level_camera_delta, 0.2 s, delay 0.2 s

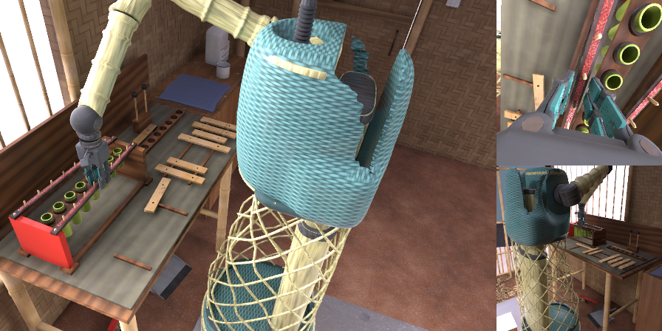R -405 884 934, 1 100 0, -96 1 27, 29. Base. Camera 1084, 6 64 77, 99 -10 0

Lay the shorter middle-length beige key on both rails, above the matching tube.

R501460501 B500500500
